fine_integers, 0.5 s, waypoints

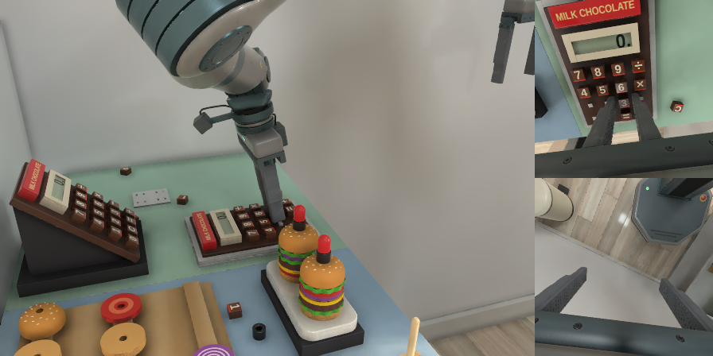R 317 -306 201, 0 0 -100, 0 100 0, 128. L 363 350 32, -6 -18 -98, 95 -31 0, 29. Base. Camera -257 807 460, 74 -52 -43, -58 -81 0
31729,-30631,20087,3,-31395,33,12800,36335,35034,3245,24424,17742,-2419,2894,0,0,0

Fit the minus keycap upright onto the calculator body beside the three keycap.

31720,-30644,20078,2,-31407,14,12800,38165,35990,6229,24979,17160,-2218,2894,-16,0,-1
